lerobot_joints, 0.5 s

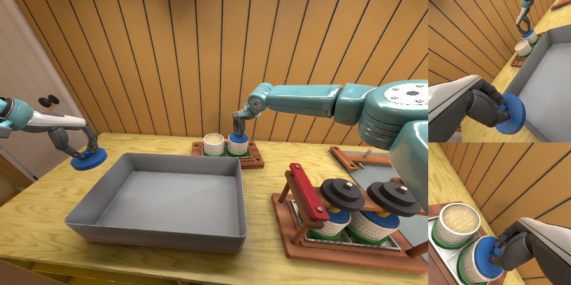R joints 118 27 -116 67 88 -48 38, 708 -196 135, 0 -1 -100, 99 12 0, 14, tips 14 30 125, 21 60 125, 4 59 125. L joints 134 66 -111 104 100 -60 9, 543 299 221, 0 0 -100, -87 48 0, 11, tips 16 -33 124, 21 -59 125, 4 -57 125. Torso joints 228. Base. Head -8 36. Camera 188 -12 477, 80 -11 -59, -14 -99 0
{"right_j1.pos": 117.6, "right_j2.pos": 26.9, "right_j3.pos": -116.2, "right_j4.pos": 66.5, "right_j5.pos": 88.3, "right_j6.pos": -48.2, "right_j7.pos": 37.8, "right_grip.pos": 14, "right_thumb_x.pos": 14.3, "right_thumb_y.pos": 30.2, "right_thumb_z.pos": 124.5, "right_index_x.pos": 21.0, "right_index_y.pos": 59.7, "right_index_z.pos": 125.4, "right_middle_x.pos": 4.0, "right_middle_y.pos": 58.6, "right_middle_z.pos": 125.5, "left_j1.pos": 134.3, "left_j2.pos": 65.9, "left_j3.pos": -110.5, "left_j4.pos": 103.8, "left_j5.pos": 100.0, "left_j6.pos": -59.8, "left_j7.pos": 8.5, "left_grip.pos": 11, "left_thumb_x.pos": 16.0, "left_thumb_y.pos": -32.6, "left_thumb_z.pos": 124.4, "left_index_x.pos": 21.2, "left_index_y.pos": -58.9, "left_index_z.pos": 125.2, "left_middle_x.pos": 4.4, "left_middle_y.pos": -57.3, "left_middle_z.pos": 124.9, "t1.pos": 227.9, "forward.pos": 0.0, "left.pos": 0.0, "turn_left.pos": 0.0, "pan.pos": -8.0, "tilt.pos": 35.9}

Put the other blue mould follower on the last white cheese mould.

{"right_j1.pos": 125.7, "right_j2.pos": 33.9, "right_j3.pos": -114.6, "right_j4.pos": 76.9, "right_j5.pos": 91.4, "right_j6.pos": -53.1, "right_j7.pos": 34.3, "right_grip.pos": 30, "right_thumb_x.pos": 15.4, "right_thumb_y.pos": 23.3, "right_thumb_z.pos": 124.5, "right_index_x.pos": 21.0, "right_index_y.pos": 69.1, "right_index_z.pos": 125.4, "right_middle_x.pos": 4.0, "right_middle_y.pos": 70.4, "right_middle_z.pos": 125.5, "left_j1.pos": 134.2, "left_j2.pos": 65.9, "left_j3.pos": -110.5, "left_j4.pos": 103.8, "left_j5.pos": 99.9, "left_j6.pos": -59.7, "left_j7.pos": 8.5, "left_grip.pos": 0, "left_thumb_x.pos": 16.2, "left_thumb_y.pos": -39.4, "left_thumb_z.pos": 122.5, "left_index_x.pos": 20.9, "left_index_y.pos": -55.7, "left_index_z.pos": 124.2, "left_middle_x.pos": 4.6, "left_middle_y.pos": -53.6, "left_middle_z.pos": 123.2, "t1.pos": 228.6, "forward.pos": 0.0, "left.pos": -0.2, "turn_left.pos": 0.0, "pan.pos": -8.1, "tilt.pos": 35.9}
